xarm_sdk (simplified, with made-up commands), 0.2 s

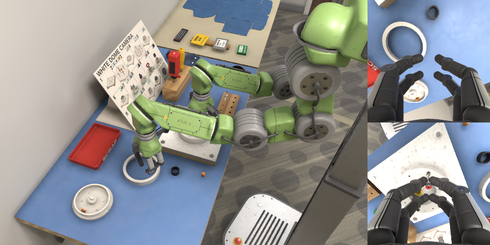R 411 142 111, 0 0 -100, 22 97 0, 0, tips 18 -9 147, 18 8 147, -18 7 146, -18 -6 146. L 441 406 130, 0 0 -100, -96 28 0, 19, tips 18 18 146, 18 -18 146, -18 -18 146, -18 18 146. Base. Camera -27 900 1042, 38 -57 -72, -82 -57 2
right.set_servo_cartesian([410.8, 142.4, 110.5, 179.9, 0.0, 167.1])
right.set_gripper_position(3)
right.move_thumb(18.4, -8.6, 146.8)
right.move_index(18.4, 7.8, 146.8)
right.move_middle(-18.4, 7.4, 146.3)
right.move_ring(-18.4, -6.4, 146.4)
left.set_servo_cartesian([441.2, 406.2, 130.1, 180.0, -0.1, -106.0])
left.set_gripper_position(131)
left.move_thumb(18.5, 17.6, 146.3)
left.move_index(18.4, -17.8, 146.4)
left.move_middle(-18.4, -17.8, 146.4)
left.move_ring(-18.4, 18.0, 146.3)
base.move(0.0, 0.0, 0.0)

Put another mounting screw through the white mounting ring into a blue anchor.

right.set_servo_cartesian([408.6, 142.6, 103.7, 177.4, 0.4, 167.1])
right.set_gripper_position(0)
right.move_thumb(18.4, -6.4, 145.8)
right.move_index(18.4, 3.8, 145.3)
right.move_middle(-18.4, 5.7, 145.6)
right.move_ring(-18.4, -4.9, 145.7)
left.set_servo_cartesian([441.2, 406.1, 130.2, 180.0, -0.1, -106.0])
left.set_gripper_position(132)
left.move_thumb(18.5, 17.7, 146.2)
left.move_index(18.4, -18.6, 146.6)
left.move_middle(-18.4, -17.4, 146.4)
left.move_ring(-18.4, 18.6, 146.3)
